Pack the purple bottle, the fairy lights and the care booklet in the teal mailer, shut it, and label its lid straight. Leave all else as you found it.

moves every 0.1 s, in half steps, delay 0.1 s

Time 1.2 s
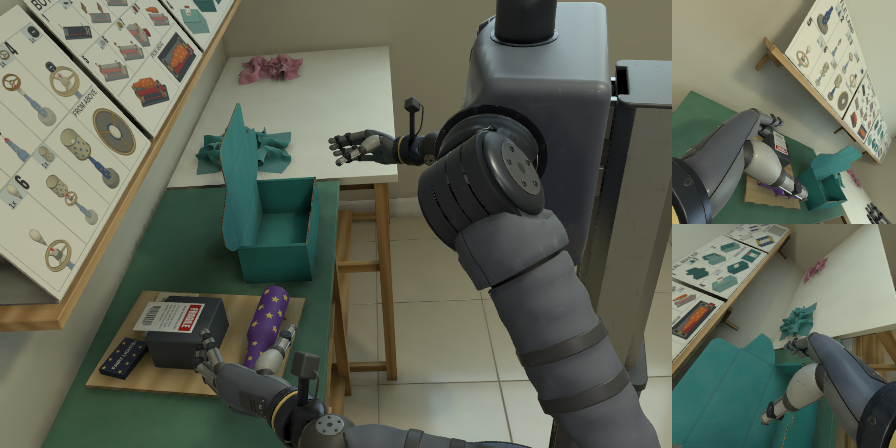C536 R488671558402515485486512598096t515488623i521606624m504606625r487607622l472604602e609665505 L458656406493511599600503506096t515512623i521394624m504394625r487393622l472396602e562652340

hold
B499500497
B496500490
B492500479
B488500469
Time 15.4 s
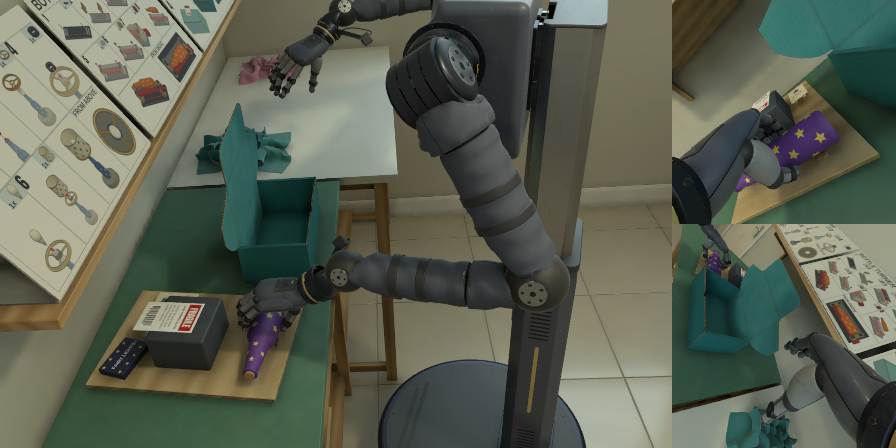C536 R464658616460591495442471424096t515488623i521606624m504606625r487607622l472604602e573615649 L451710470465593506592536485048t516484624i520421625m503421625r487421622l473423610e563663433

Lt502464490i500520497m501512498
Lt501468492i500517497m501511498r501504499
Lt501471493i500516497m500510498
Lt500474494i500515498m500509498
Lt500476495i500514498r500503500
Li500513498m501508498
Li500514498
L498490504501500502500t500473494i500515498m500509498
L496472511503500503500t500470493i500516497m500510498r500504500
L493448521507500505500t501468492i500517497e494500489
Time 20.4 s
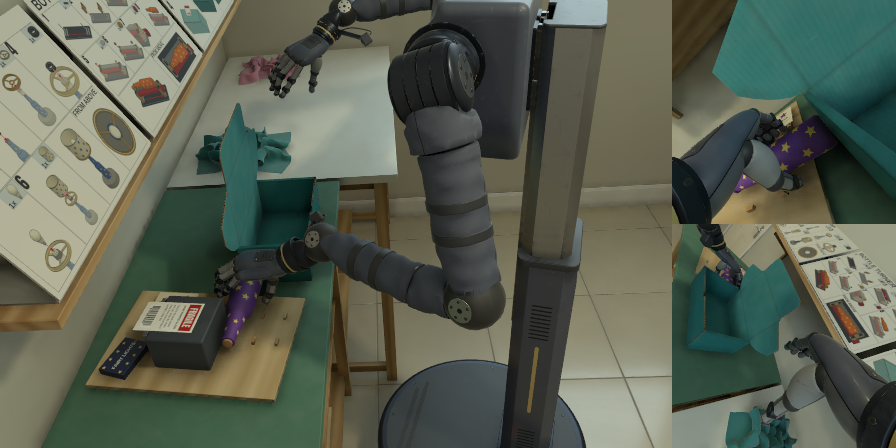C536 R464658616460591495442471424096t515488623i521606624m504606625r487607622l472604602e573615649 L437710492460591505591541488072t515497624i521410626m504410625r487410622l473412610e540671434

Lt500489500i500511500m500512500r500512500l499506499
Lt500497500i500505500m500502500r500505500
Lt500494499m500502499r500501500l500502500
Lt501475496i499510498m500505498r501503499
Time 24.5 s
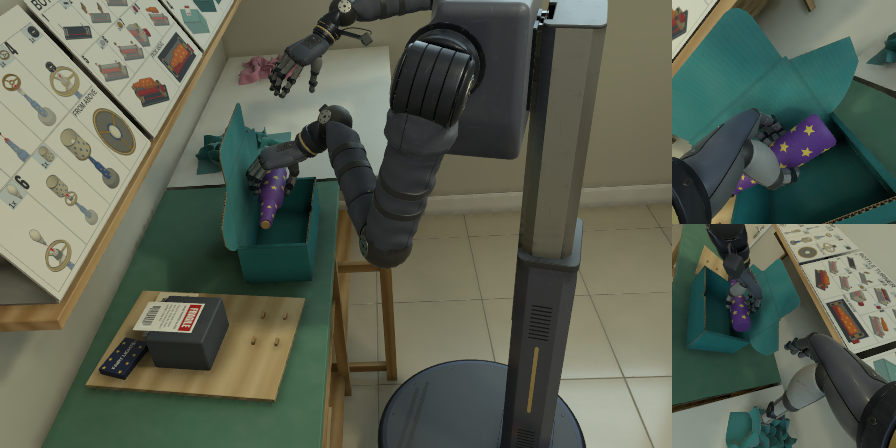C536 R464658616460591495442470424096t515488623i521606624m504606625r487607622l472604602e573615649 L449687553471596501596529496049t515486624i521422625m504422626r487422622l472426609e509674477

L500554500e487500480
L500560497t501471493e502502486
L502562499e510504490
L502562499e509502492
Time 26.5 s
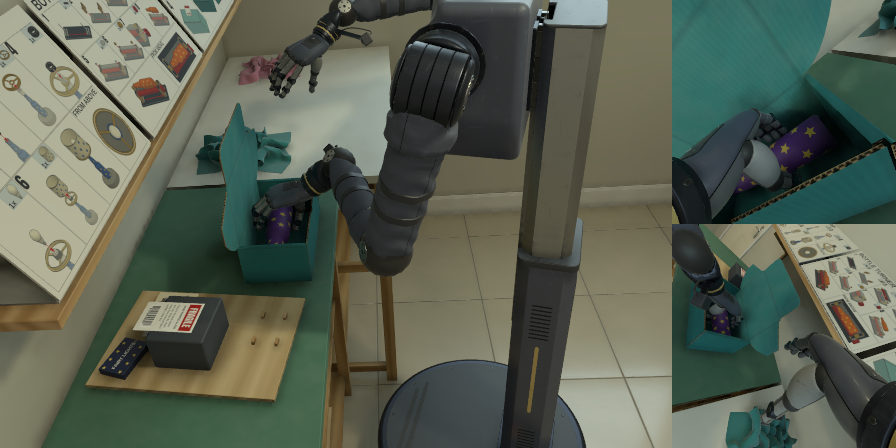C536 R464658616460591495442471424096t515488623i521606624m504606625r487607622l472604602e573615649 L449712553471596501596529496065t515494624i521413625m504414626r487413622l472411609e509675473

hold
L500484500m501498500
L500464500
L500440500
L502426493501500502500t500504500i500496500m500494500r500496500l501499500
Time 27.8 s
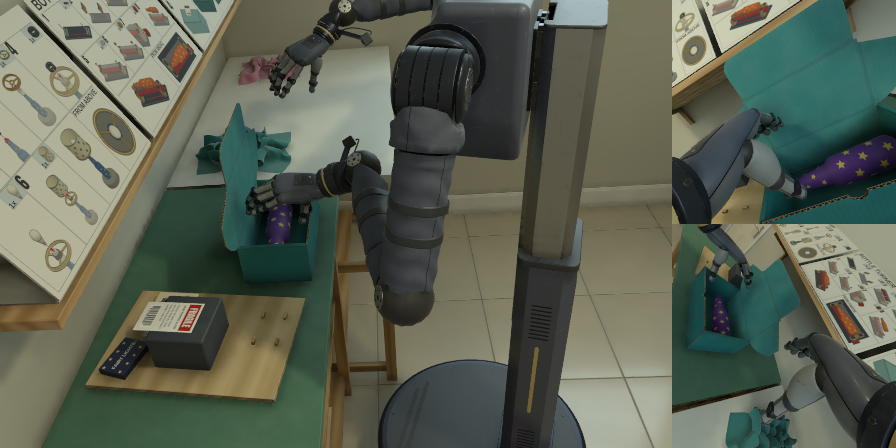C536 R464658616460591495442470424096t515488623i521606624m504606625r487607622l472604602e573615649 L455685524451585520587550504096t515510623i521397625m504396625r487396622l473401605e514672437

L484488390500498500500e497436387
L478492389503496500500e496426393
L472498392507486497500e501428409
L469500394514476492500e502434426
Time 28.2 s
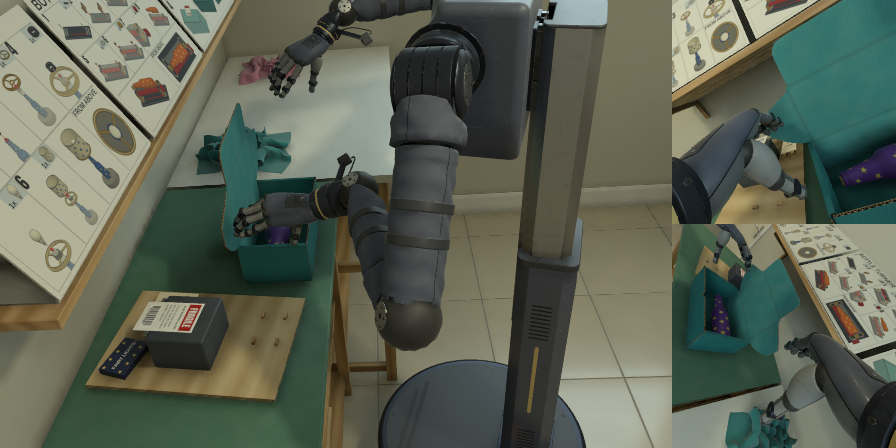C536 R464658616460591495442470424096t515488623i521606624m504606625r487607622l472604602e573615649 L451682501450584521586550506096t515510623i521397625m504396625r487396622l473401605e514659412

L463504396515472490500e500434439
L459506397515472490500e497434446
L456508397515470490500e494434451
L453510399517470489500e490434459
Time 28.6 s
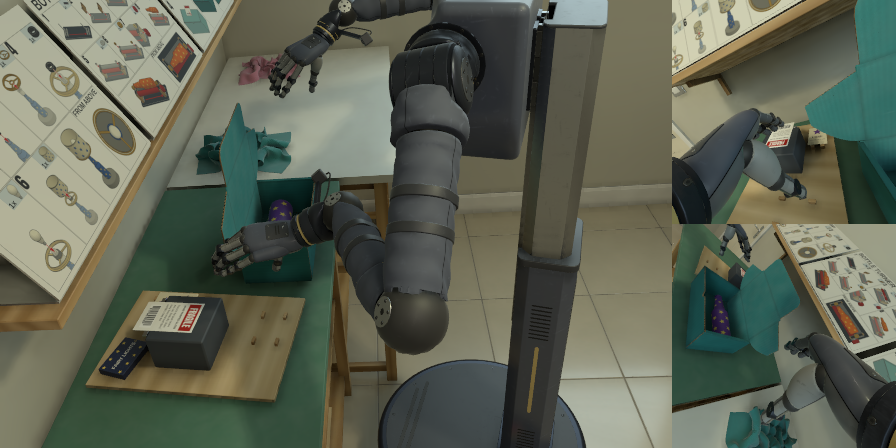C536 R464658616460591495442470424096t515488623i521606624m504606625r487607622l472604602e573615649 L443683478452585521586542527096t515510623i521397625m504396625r487396622l473401605e514644398

L447512402515470490500e488438466
L444514404515470490500e486444473
L439514408515470490500
L434514412515472490500
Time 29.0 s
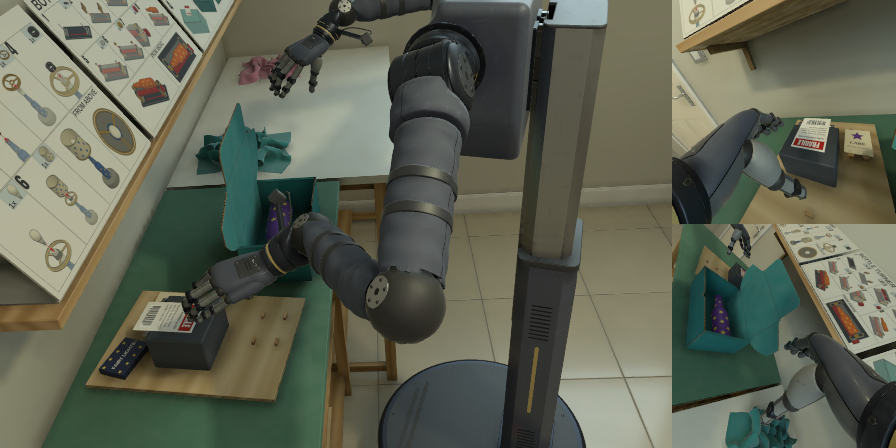C536 R464658616460591495442470424096t515488623i521606624m504606625r487607622l472604602e573615649 L432685457454586522581531550096t515510623i521397625m504396625r487396622l473401605e511630390

L430518415517472489500
L423518420517472489500e483498504
L415520432515470490500e474522516
L408522446515470490500e467546532
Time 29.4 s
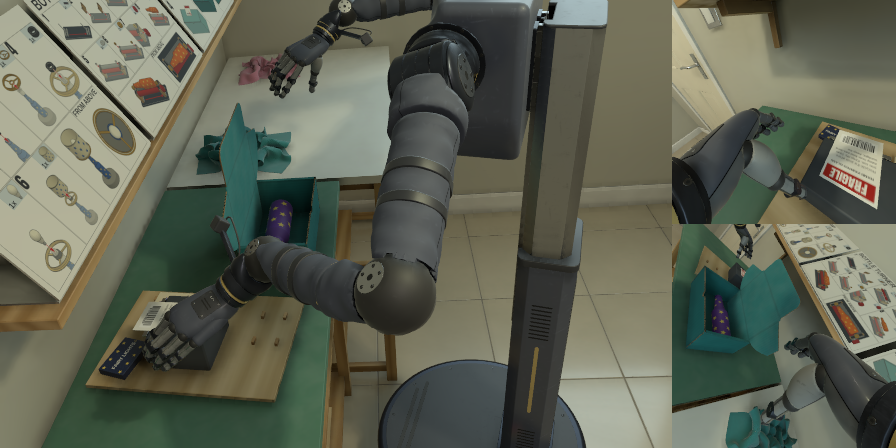C536 R464658616460591495442470424096t515488623i521606624m504606625r487607622l472604602e573615649 L417689439456587524570517569096t515510623i521397625m504396625r487396622l473400605e508626389

L402526471515470490500e454568552
L400530500513472487500
L408532535507472484500
L418530564501472479500
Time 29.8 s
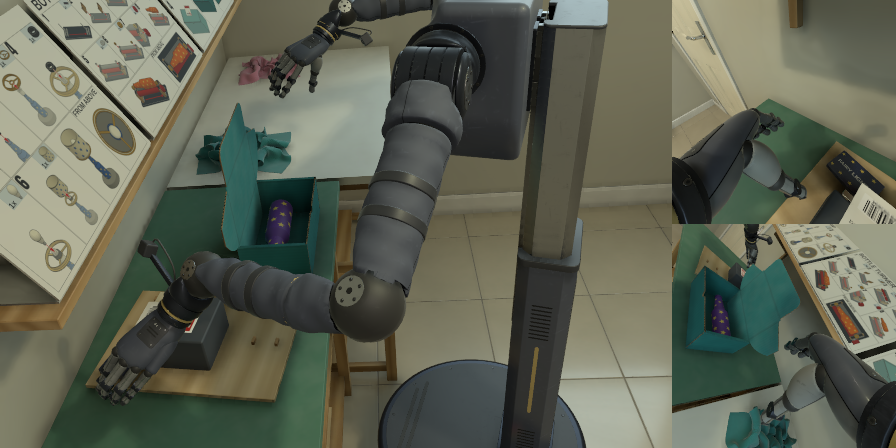C536 R464658616460591495442471424096t515488623i521606624m504606625r487607622l472604602e573615649 L397695432458587524554503584096t515510623i521397625m504396625r487396622l472400605e498639400

L435528578494474474500
L448526583490476472500
L461524580484482474500
L468522572482490478500
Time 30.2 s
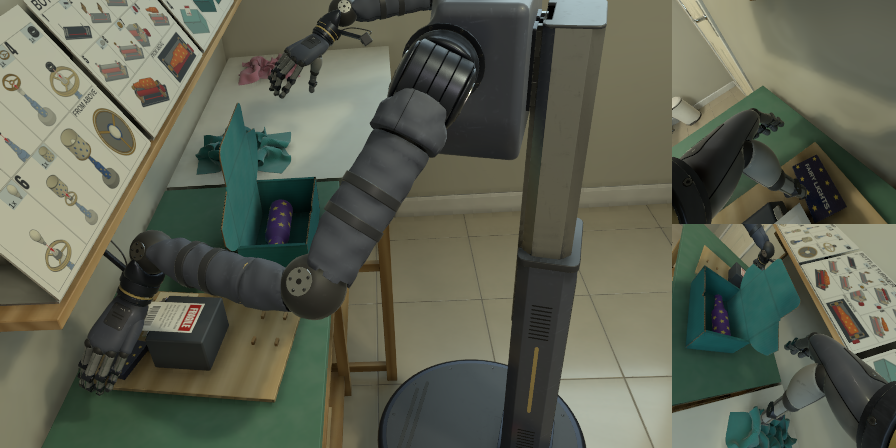C536 R464658616460591495442471424096t515488623i521606624m504606625r487607622l472604602e573615649 L382702446471594516536496593096t515510623i521397625m504396625r487396622l472400605e479650426

L482512545487498487500
hold
hold
hold
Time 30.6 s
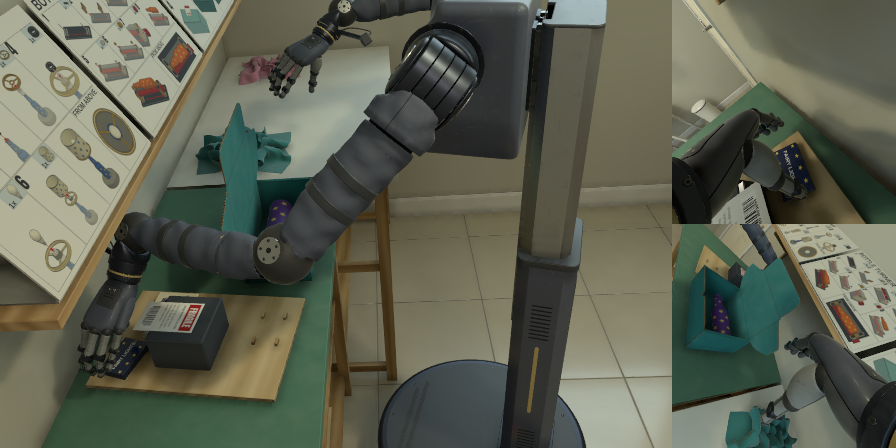C536 R464658616460591495442470424096t515488623i521606624m504606625r487607622l472604602e573615649 L378705456480598506533500595096t515510623i521397625m504396625r487396622l472400605e469649442

hold
hold
hold
L500502500
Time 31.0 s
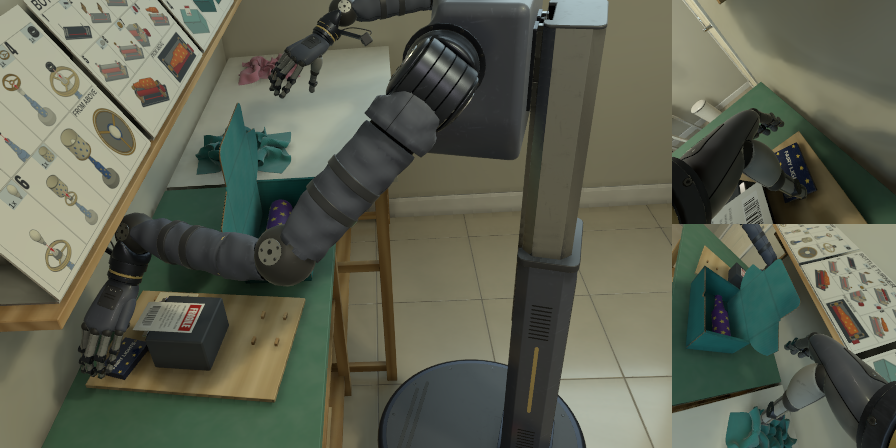C536 R464658616460591495442471424096t515488623i521606624m504606625r487607622l472604602e573615649 L379705455480598507533500594096t515510623i521397625m504396625r487396622l472400604e469649442

L500502500
hold
hold
hold
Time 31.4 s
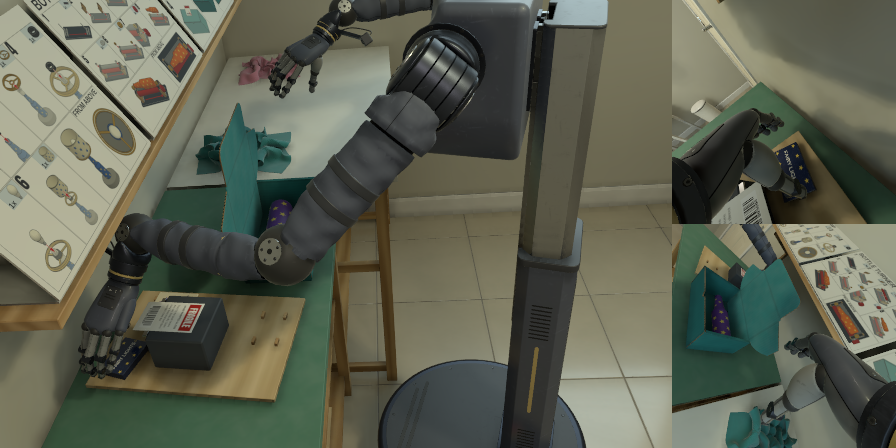C536 R464658616460591495442471424096t515488623i521606624m504606625r487607622l472604602e573615649 L378705455480598507533500594096t515510623i521397625m504396625r487396622l472399604e469649442

Lm500501500
Li498499500m500515499r500507501l500499500
Lt500501500i496498499m501545484r501534495l502519505
Lt500502500i495499499m501552465r502560469l506550496
Lm502538454r502550450l506559470
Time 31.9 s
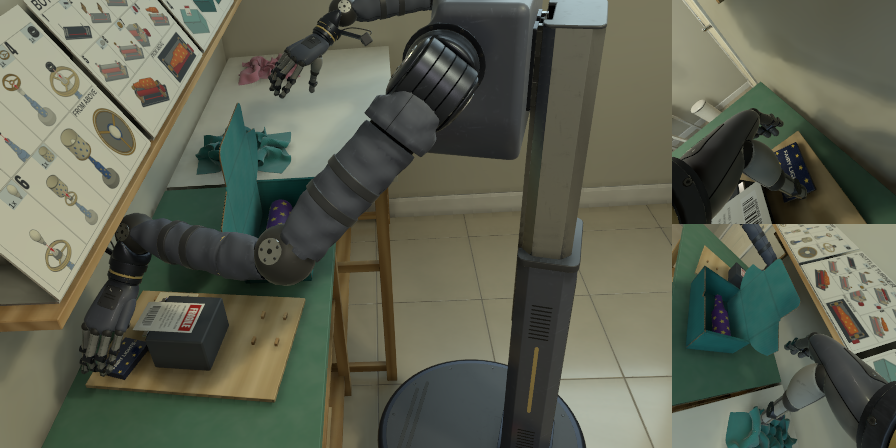C536 R464658616460591495442471424096t515488623i521606624m504606625r487607622l472604602e573615649 L378705456480598507533500594089t515511623i519395624m504418622r487410622l473404606e469649442

Li498497499m501516467r501524454l503537453
Lm501504485r501504476l501510465
Lm500501495l500498484
Lr501500498l501500498
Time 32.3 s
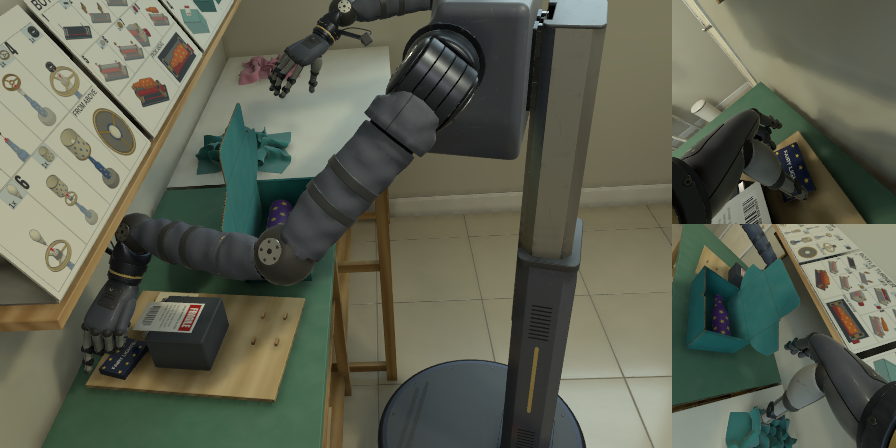C536 R464658616460591495442471424096t515488623i521606624m504606625r487607622l472604602e573615649 L378705456480598506533500594071t515512623i515396624m506456576r489460569l478462565e469649442

Lr500500498l501500498
L504508505t500498501i500502501
L508522514
L511532517l500500499
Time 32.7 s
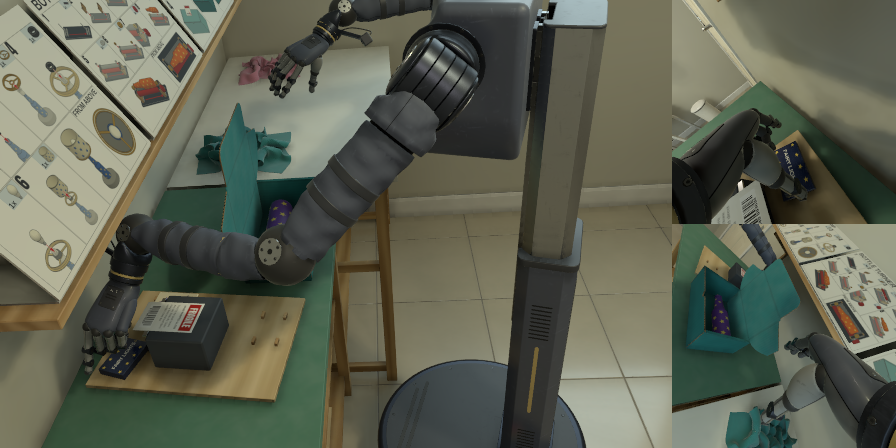C536 R464658616460591495442471424096t515488623i521606624m504606625r487607622l472604602e573615649 L379706456480598507533500594070t515511623i515396624m506457574r490460566l479461561e470650442

L507534512l500500499
L503530507
L501522504e497500505
L500514503t500490501i499510501e497498503
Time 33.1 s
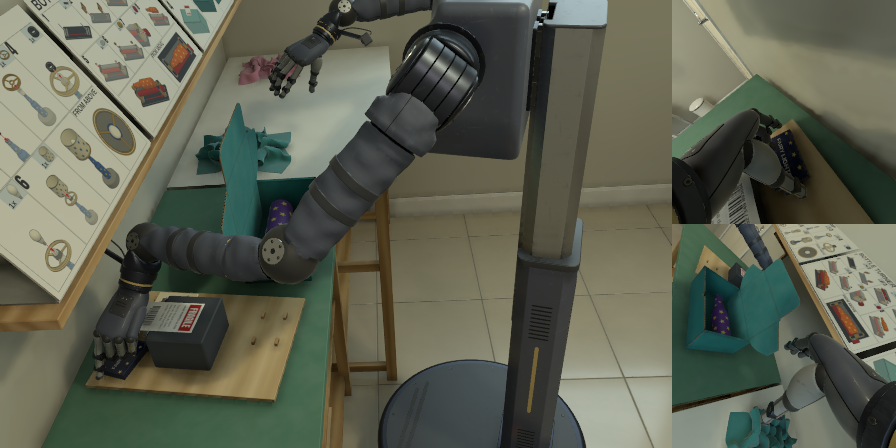C536 R464658616460591495442471424096t515488623i521606624m504606625r487607622l472604602e573615649 L380713459480598507533500594068t515510624i515397624m506457574r490460566l479461560e471652445

L501506502t500486500i499514500
L503502503t500488498i500511498
Lt500490502i501510502m500500499r500500499l500500499
Lt501475502i502527502m500500497r500500497l501500497
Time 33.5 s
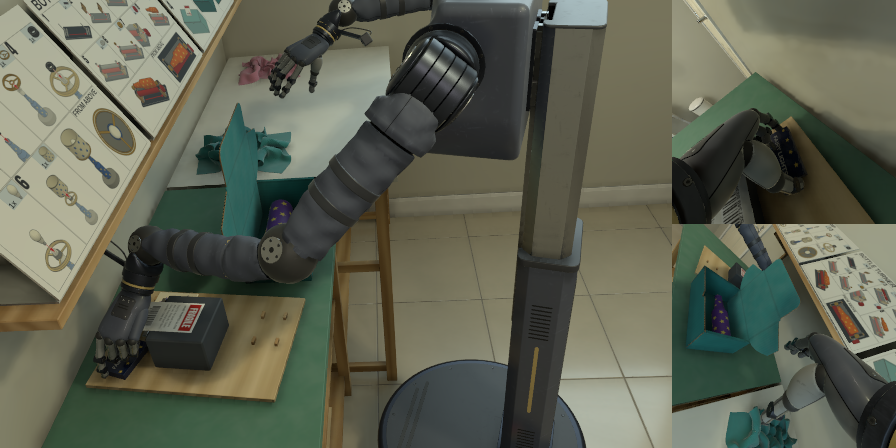C536 R464658616460591495442471424096t515488623i521606624m504606625r487607622l472604602e573615649 L381714459480598506533500594054t515500623i515405624m506457574r490460566l479461560e470652445

Lt501468501i502534501
Lt502461498i503539497m501500497r500500497l501500497
Lt502456496i503542495m501500497r500500497
Lt503454494i503544493m500500497l501500498
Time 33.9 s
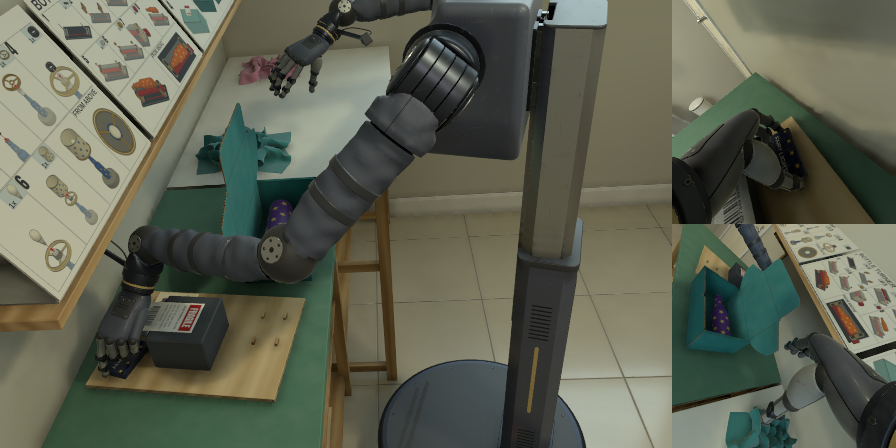C536 R464658616460591495442471424096t515488623i521606624m504606625r487607622l472604602e573615649 L381714459480598506533500594053t515500625i516408626m506456570r490460562l479461556e470652446

L499492498m500500497r500500497l500500498
L498480494m500500497l500500498
L494472479500508503500m500500497r500499497l500500498
L489470460502520509500
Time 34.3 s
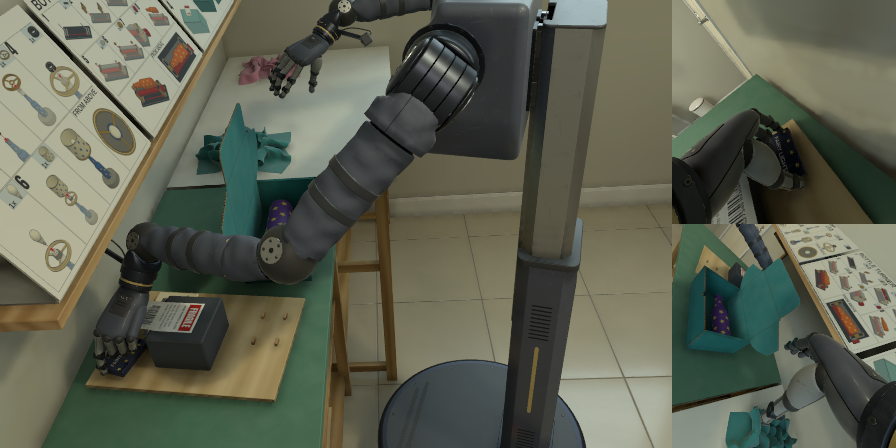C536 R464658616460591495442471424096t515488623i521606624m504606625r487607622l472604602e573615649 L380712459480598507533500594052t515499625i514408626m507456566r490460559l479461554e470651445

L489466445501530514500m500499497l500499498
L493464437500534516500
L500462436497534515500r500499499
L510462438497534515500
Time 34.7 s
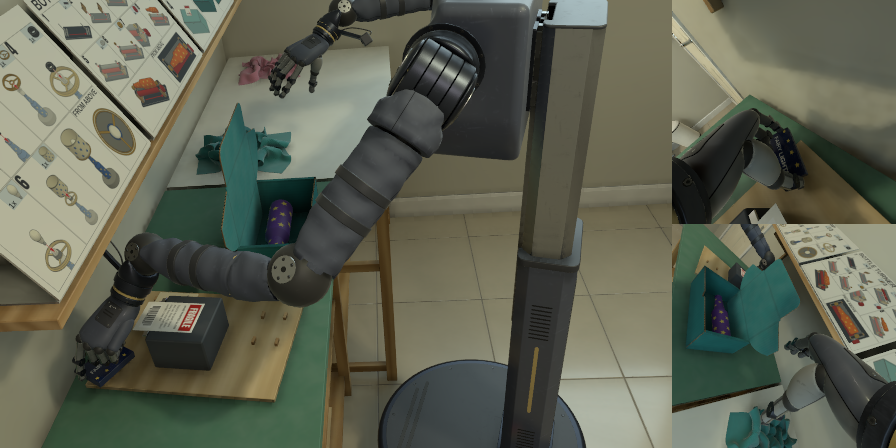C536 R464658616460591495442471424096t515488623i521606624m504606625r487607622l472604602e573615649 L378704447473595512553505585052t515499625i514408626m506455563r490459557l478460552e476650429

L522460444496534514500t502455494r500499499l500499499e548458403
L537460450496536511500
L551462462493536508500
L562466478492536506500r499498499l500499500
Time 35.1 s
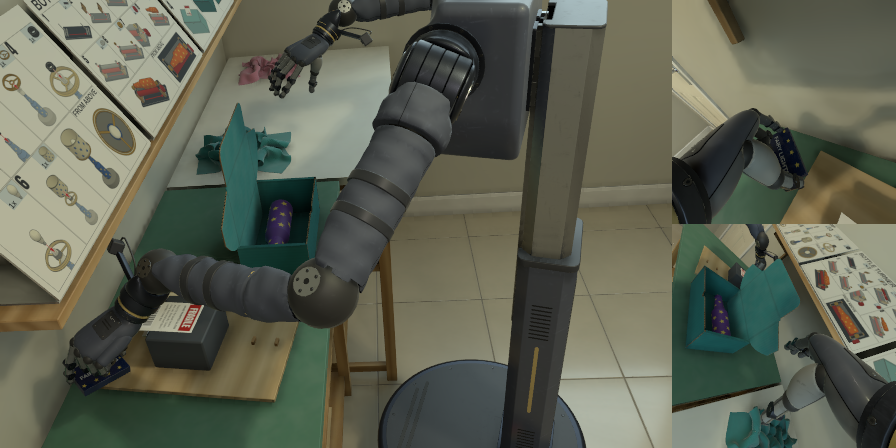C536 R464658616460591495442470424096t515488623i521606624m504606625r487607622l472604602e573615649 L383696436468593516572513568052t515499625i514408626m506455563r490458556l478459551e486641409

L569472496493536503500
L572476509493536503500
L572480522491536502500
L568482530491536502500
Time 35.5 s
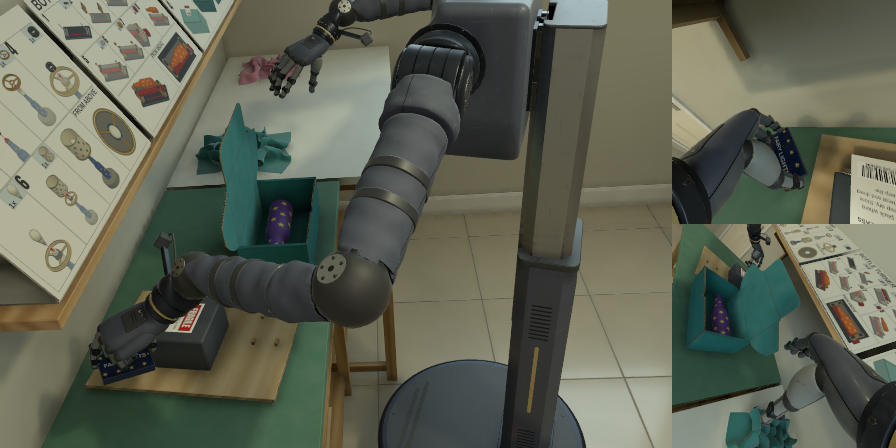C536 R464658616460591495442470424096t515488623i521606624m504606625r487607622l472604602e573615649 L398690435469593518587520546052t515499625i514408626m506455563r490457556l478458551e496626394

L567484536490536500500
L565486540490536500500
L561486544491536502500
L559488548491538502500
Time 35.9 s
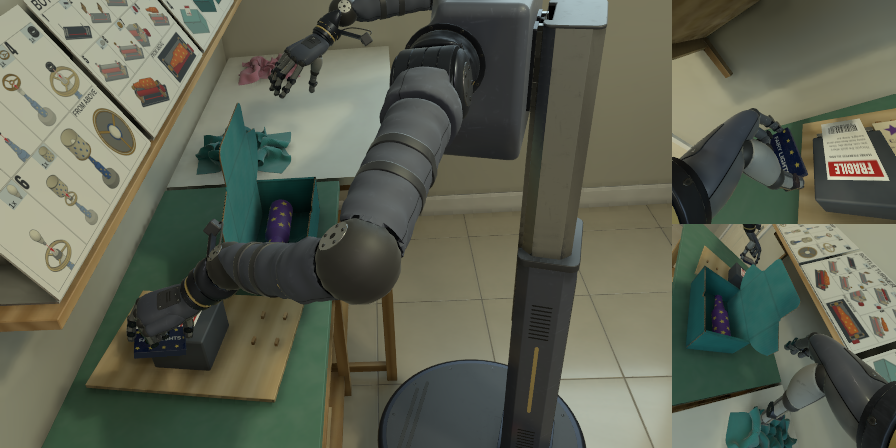C536 R464658616460591495442471424096t515488623i521606624m504606625r487607622l472604602e573615649 L413687444473594519595524519052t515499625i514408626m506455563r490457556l478458551e499612388

L557488549491538502500
L557490552491536502500
L554490554490536500500
L552490556490536500500
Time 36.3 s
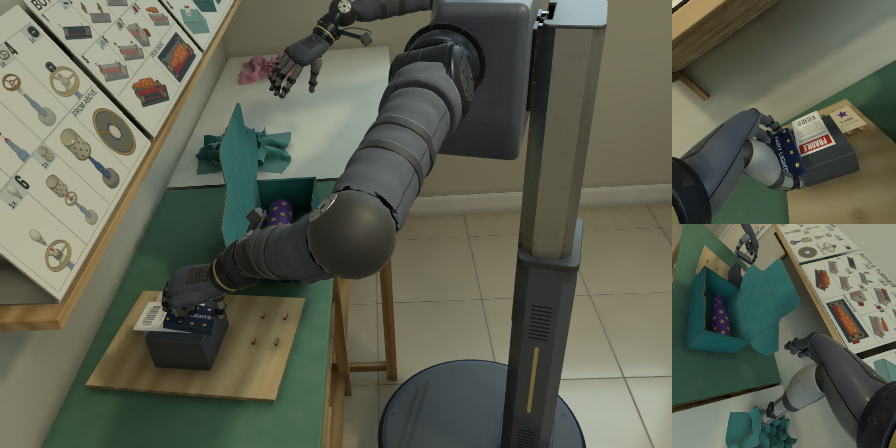C536 R464658616460591495442471424096t515488623i521606624m504606625r487607622l472604602e573615649 L425684454476595519596526491052t515499625i514408626m506455563r490457556l478458551e498602386

L549490558491536502500
L549492561491536502500
L547492562491536502500t501455494
L546492563491536502500
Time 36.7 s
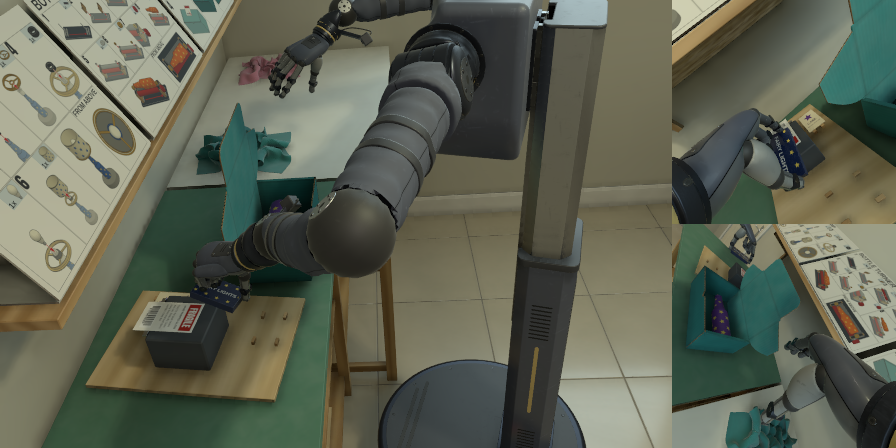C536 R464658616460591495442471424096t515488623i521606624m504606625r487607622l472604602e573615649 L436682467480596518590525464052t515499625i514408626m506455563r490457556l478458551e498601386

L543494563491536502500
L543496566491538502500
L541496567491538502500
L539496568491536502500
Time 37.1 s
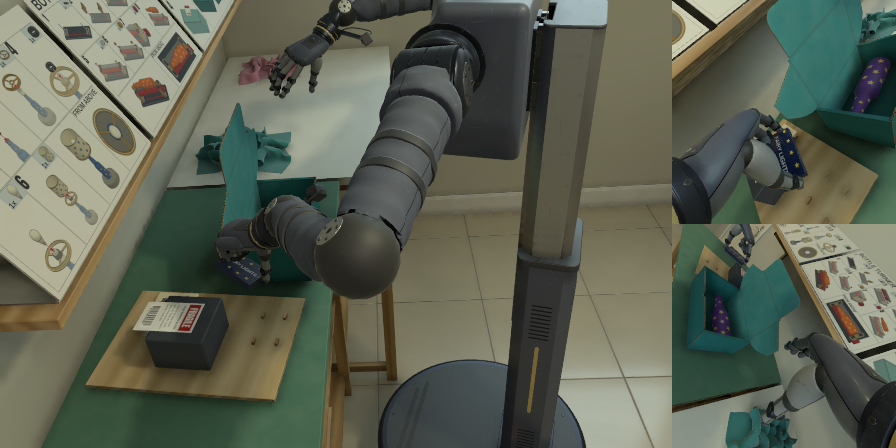C536 R464658616460591495442471424096t515488623i521606624m504606625r487607622l472604602e573615649 L446681481483597516576523440052t515499625i514408626m506455563r490457556l478458551e499610387

L537498568488536502500
L535500569488538502500
L534502571491538502500
L532504572491536502500e463554543
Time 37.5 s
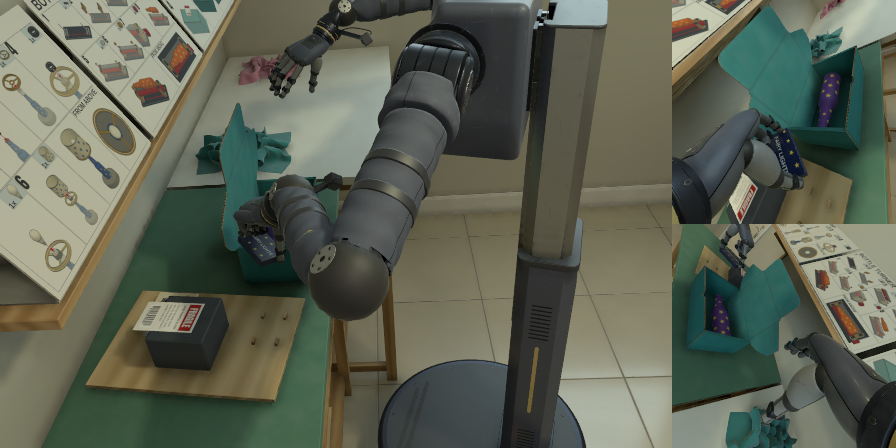C536 R464658616460591495442471424096t515488623i521606624m504606625r487607622l472604602e573615649 L454681495486598513557519420052t515499625i514408626m506455563r490457556l478458551e495622392

L530506573491536502500
L528508573491536502500
L524512571490536498500
L521516571489536493500
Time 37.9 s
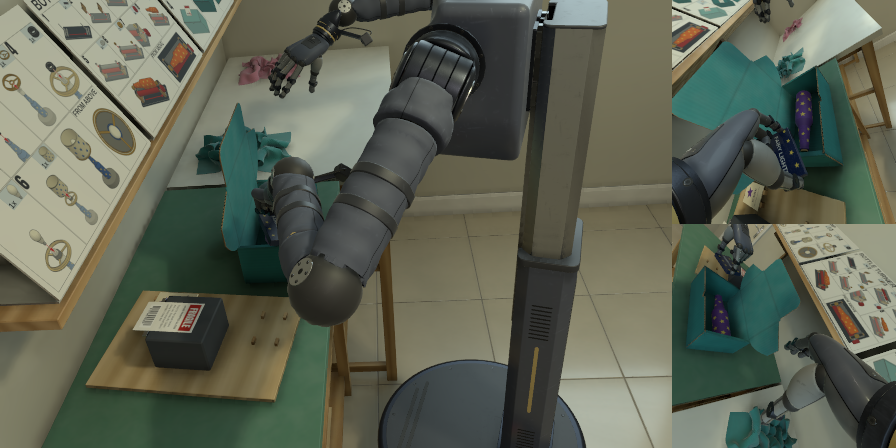C536 R464658616460591495442471424096t515488623i521606624m504606625r487607622l472604602e573615649 L460683511488599510533513407052t515499625i514408626m506455563r490457556l478458551e487634403

L515520567490534490500
L511524565490532488500
L508530561491532482500
L504536553492530481500
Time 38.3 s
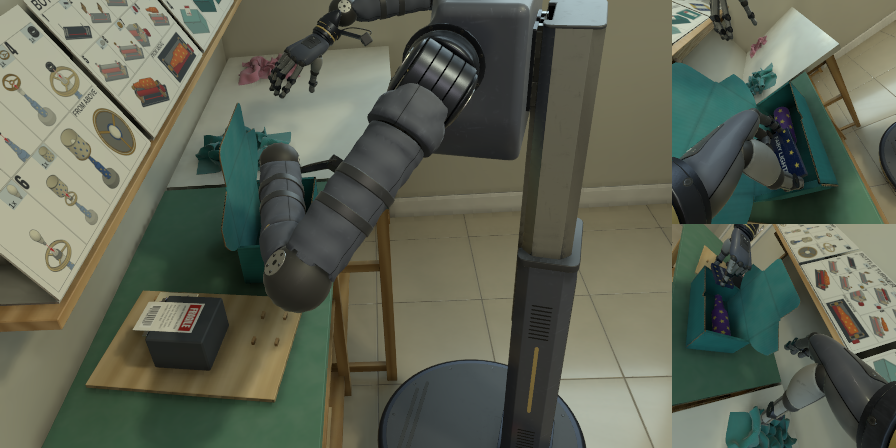C536 R464658616460591495442471424096t515488623i521606624m504606625r487607622l472604602e573615649 L464688525498600503509504400052t515499625i514408626m506455563r490457556l478458551e477642418

L502528537495522484500
L501512517
L500502503
L500500497501500502500
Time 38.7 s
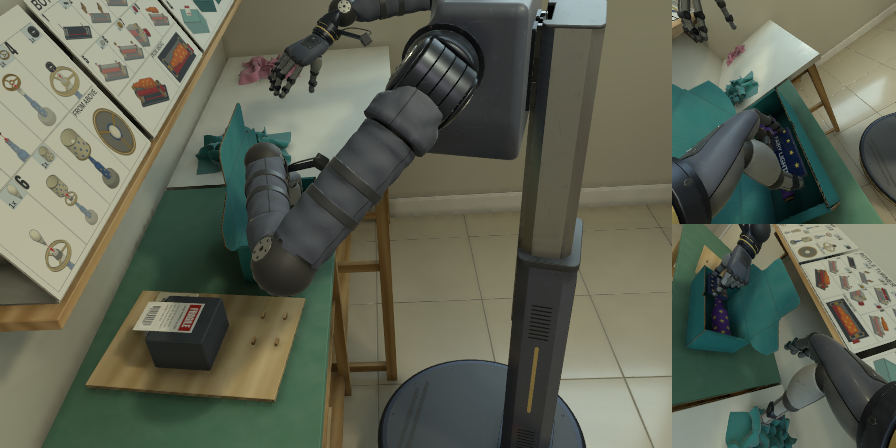C536 R464658616460591495442471424096t515488623i521606624m504606625r487607622l472604602e573615649 L464693532507600499496500400052t515499625i514408626m506455563r490457556l478458551e471644429

hold
L500500500500500500500
L499512498
L499534493
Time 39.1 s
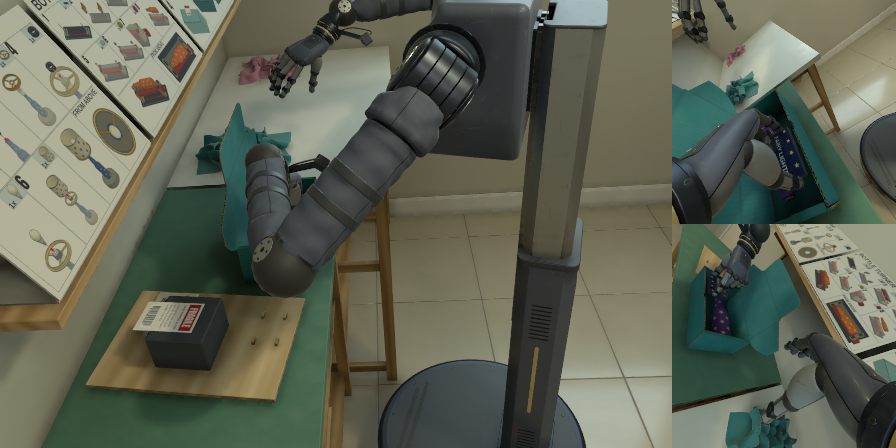C536 R464658616460591495442471424096t515488623i521606624m504606625r487607622l472604602e573615649 L464693531507600500496500400052t515499625i514408626m506455563r490457556l478458551e471644429

L500554490
L501560494
L500560500
L500562500
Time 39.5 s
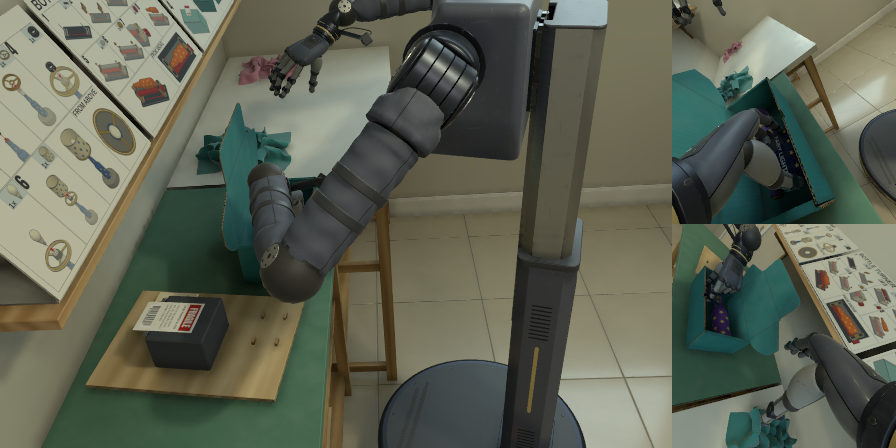C536 R464658616460591495442471424096t515488623i521606624m504606625r487607622l472604602e573615649 L464704530507600500496500400052t515499625i514408626m506455563r490457556l478458551e473647429

L500554500
L502540499
L500526500
L500518500
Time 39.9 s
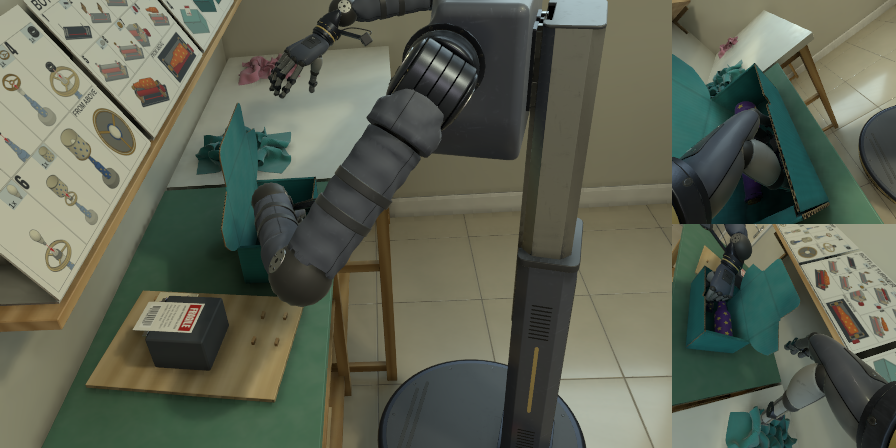C536 R464658616460591495442471424096t515488623i521606624m504606625r487607622l472604602e573615649 L464714530507600500496500400052t515499625i514408626m506455563r490457556l478458551e476651431

L500512500t500477500i502523500
Lt500501500i500501500
Lt500501500i500499500
L502502499t500502500i500498500
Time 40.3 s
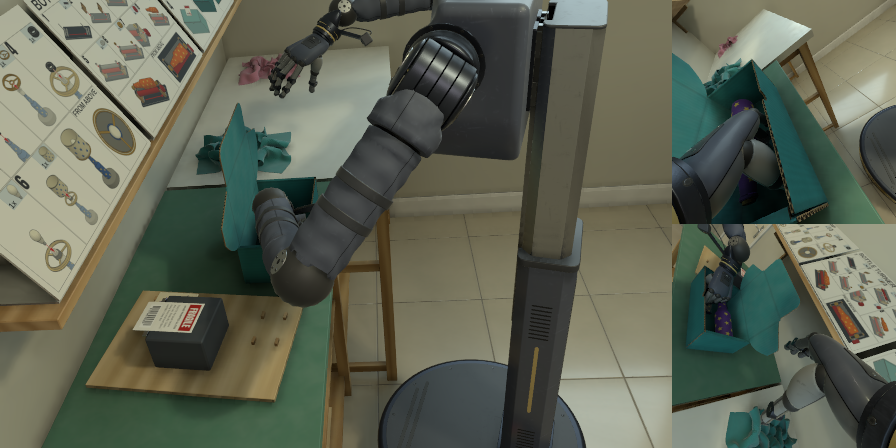C536 R464658616460591495442471424096t515488623i521606624m504606625r487607622l472604602e573615649 L464716530507600500496500400056t514502625i514406626m506455563r490457556l478458551e476651431

Lt500502500i500497500
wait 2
Lt500501500i500498500m500501504r500502504l501502502
Lt501502500i501497500m500502507r500501504l500501503
Lt501503500m500502507r500502507l501502505
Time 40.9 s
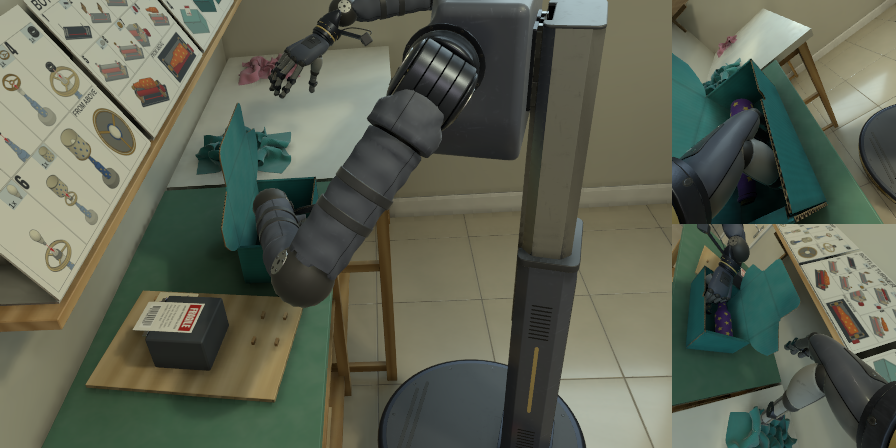C536 R464658616460591495442471424096t515488623i521606624m504606625r487607622l472604602e573615649 L464717530507600500496500400061t514505625i514401626m506456565r490458558l478459552e477652431

Li501499500m500500506r500500504l500501503
Li500499500m500499504r500499503
Lt500501500m500499503r500500502l500500502
Lr500500502
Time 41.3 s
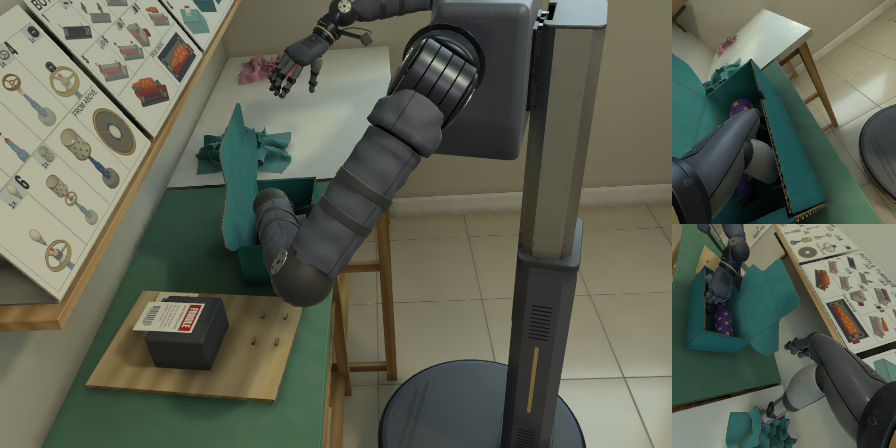C536 R464658616460591495442471424096t515488623i521606624m504606625r487607622l472604602e573615649 L464717530507600500496500400064t515507625i515399625m506457573r490458563l478460556e477652431

hold
L500486500r500501501l501500502
L500462500r500501501
L500434500
L500412500r500500501l500501501
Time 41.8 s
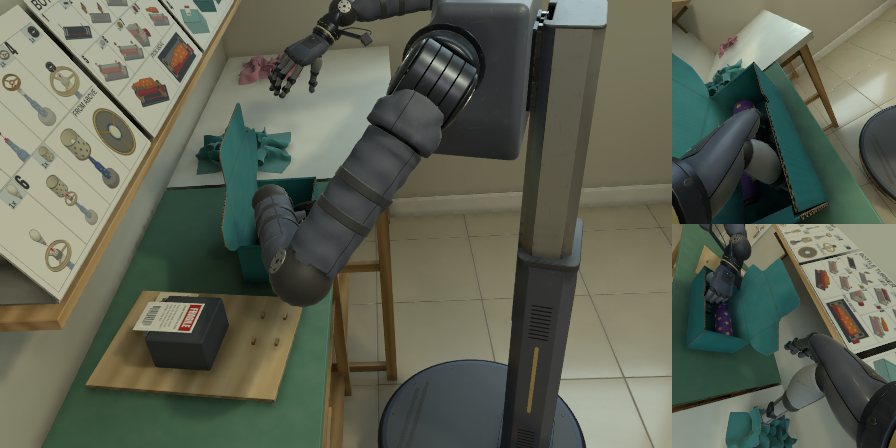C536 R464658616460591495442471424096t515488623i521606624m504606625r487607622l472604602e573615649 L464713530507600500496500400065t515508624i515400625m506457574r490459565l478460559e476651431

L497406490503500507500t500492500i500506500
L491418469509500521500t500488500i500510500
L485428453514500530500
L483432447516502533500t500497500i500503498
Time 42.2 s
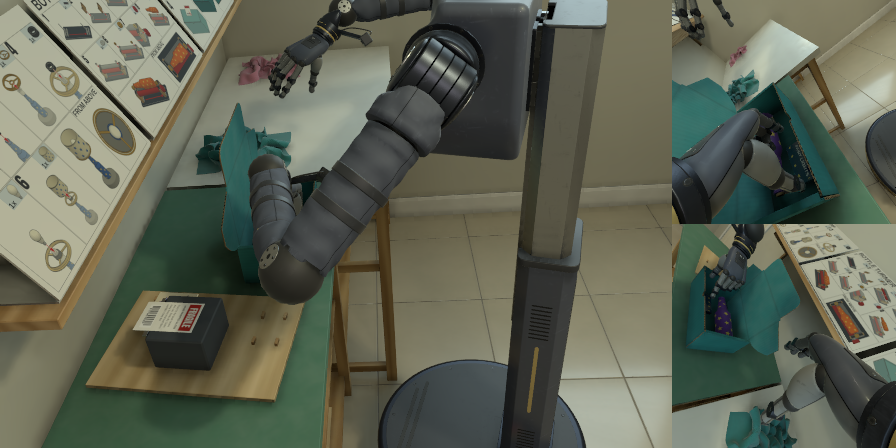C536 R464658616460591495442470424096t515488623i521606624m504606625r487607622l472604602e573615649 L463695528499600503496503400053t515500625i515407627m506457574r490459566l478461560e474644424

L476432442518502535500t500494500i500499500l501500499
L471430439518502535500t500486500i500510501m500500498r500500497l501499498
L464430436515502532500t500500499i500501499m500500501r500501500l501500500
L459432433511502530500m500500501r500500501
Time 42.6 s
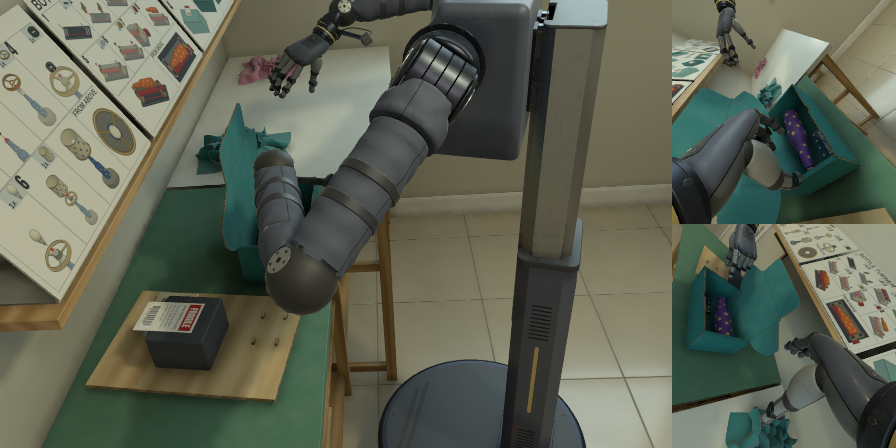C536 R464658616460591495442470424096t515488623i521606624m504606625r487607622l472604602e573615649 L457679516474595516493514401041t515491625i515412626m506457573r490459565l479461559e480632407

L449436430509502524500l500500501
L439440431507502518500
L424452438502502512500i500499500
L413468449499502508500t500501500
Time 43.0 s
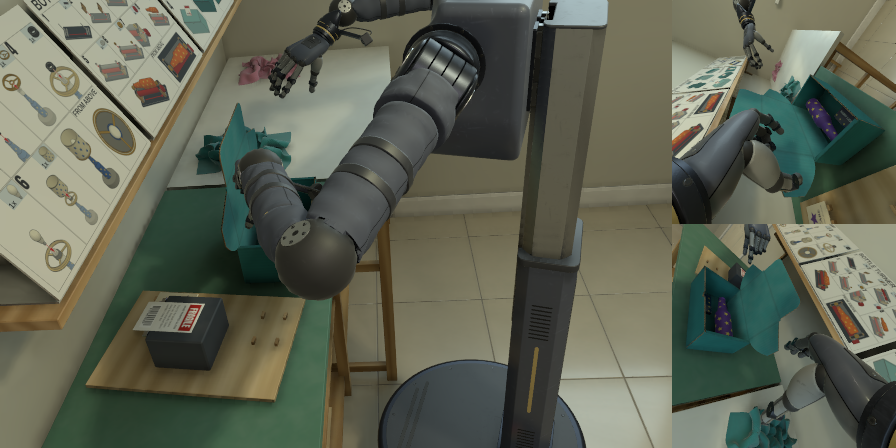C536 R464658616460591495442470424096t515488623i521606624m504606625r487607622l472604602e573615649 L446665502458588523488520403046t515495624i515411625m506457574r490460566l479461560e487613394

L406494473499502506500
L406524501499502506500
L414550528498504504500
L427566543499504506500e451564557
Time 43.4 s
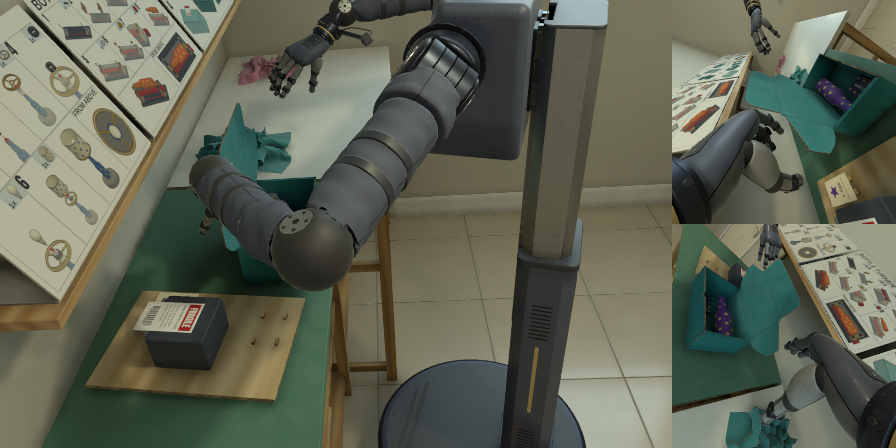C536 R464658616460591495442471424096t515488623i521606624m504606625r487607622l472604602e573615649 L427663495454586523486519403048t515496624i515410625m506457574r490460566l479461560e484613395

L441578548498502507500
L449586541498502507500
L453594525496502501500
L453598505492502493500
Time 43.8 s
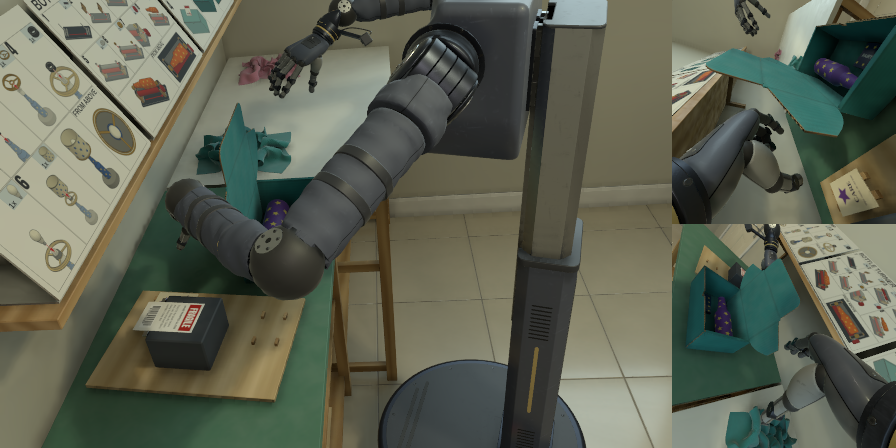C536 R464658616460591495442471424096t515488623i521606624m504606625r487607622l472604602e573615649 L412679505452584523483517403048t515496624i515410625m506457574r490459566l479461560e475627408

L453590489487502484500
L457576478484502474500
L462558474483502470500
L467548472482502468500
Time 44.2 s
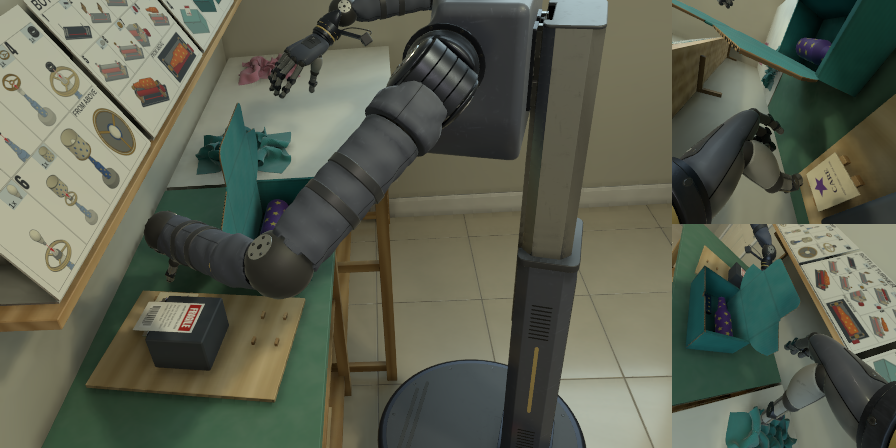C536 R464658616460591495442471424096t515488623i521606624m504606625r487607622l472604602e573615649 L403698503462591517483511402048t515496624i515410625m506457574r490459566l479461560e470636420

L472542471481500467500
L475540472480500465500
L480528478484502474500
L490512490493500488500
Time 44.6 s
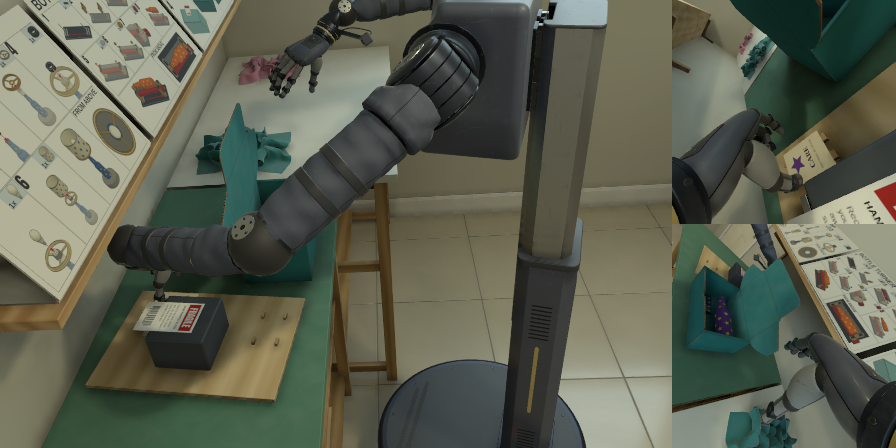C536 R464658616460591495442471424096t515488623i521606624m504606625r487607622l472604602e573615649 L397708497486599505483503401048t515496624i515410625m506457574r490459566l479461560e462637436

hold
hold
L500498497498500501500
L499506496
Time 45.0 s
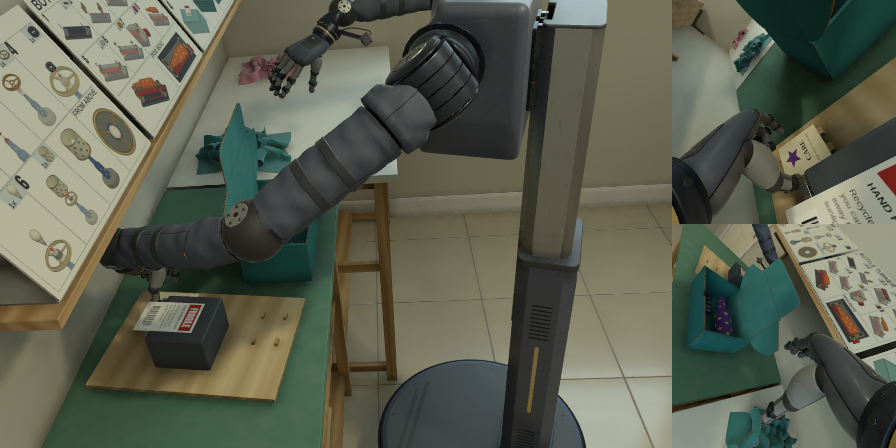C536 R464658616460591495442471424096t515488623i521606624m504606625r487607622l472604602e573615649 L396710495492600502483501401048t515496624i515410625m506457574r490459566l479461560e460636440

L498516494
L499522493
L498520494
L499516496t500497496i500504495
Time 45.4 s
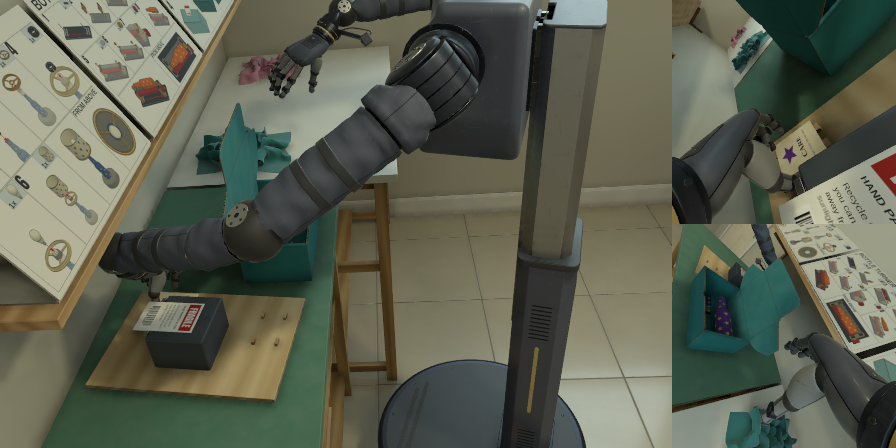C536 R464658616460591495442471424096t515488623i521606624m504606625r487607622l472604602e573615649 L396712494491600501483500401048t515496624i515410625m506457574r490459566l479461560e460637442

L499510498t500495499i500504500r500500499
L500506500t500490500i500509500m500500498r500500498l500500498
Lt500500497i500500497m499500500r500501500l501500500
Lt500499501i500502499
